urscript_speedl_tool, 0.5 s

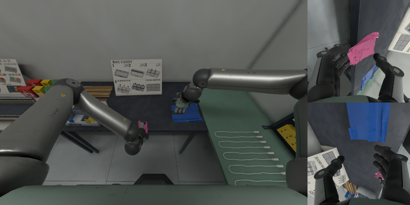R 150 526 435, -10 90 42, 0 42 -91, 75, tips 0 -47 145, 23 45 147, 0 46 147, -23 45 147. L -65 661 324, 14 70 70, 0 -71 71, 48, tips 0 47 145, 23 -29 147, 0 -19 147, -23 -19 147. Base. Head 0 49. Camera 1430, 0 75 66, 100 0 0

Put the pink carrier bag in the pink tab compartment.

speedl(in_tool([0.000, 0.000, 0.000, 0.00, 0.00, 0.00]), a=5) # right
rq_move(104) # right
set_thumb([0.000, 0.000, 0.000]) # right
set_index([0.000, 0.000, 0.000]) # right
set_middle([0.000, 0.000, 0.000]) # right
set_ring([0.000, 0.000, 0.000]) # right
speedl(in_tool([-0.002, -0.005, -0.008, 0.00, 0.00, 0.00]), a=5) # left
rq_move(171) # left
set_thumb([0.000, -0.013, 0.000]) # left
set_index([0.000, 0.011, 0.001]) # left
set_middle([0.000, 0.000, 0.000]) # left
set_ring([0.000, 0.003, 0.000]) # left
set_base([0.000, 0.000, 0.000])
set_head([0.00, 0.00])
